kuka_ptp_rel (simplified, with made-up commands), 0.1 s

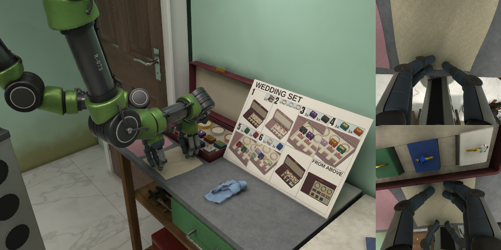R joints 11 4 81 40 -80 99, 496 -227 818, -5 2 -100, -41 -91 0, 15, tips 0 -16 146, 12 18 147, -12 15 147. L joints -46 13 70 38 -69 101, 380 -175 818, 5 -2 -100, -41 -91 0, 14, tips 0 16 146, 12 -14 147, -12 -17 147. Torso joints 734. Camera -424 -798 1514, 75 46 -47, 51 -86 -4

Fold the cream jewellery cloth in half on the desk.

R: GRIP(6.6)
R: SET_thumb({thumb_x 0.0, thumb_y 1.6, thumb_z -0.1})
L: GRIP(3.8)
L: SET_thumb({thumb_x 0.0, thumb_y -1.9, thumb_z -0.1})
L: SET_index({index_x 0.0, index_y 1.3, index_z 0.0})
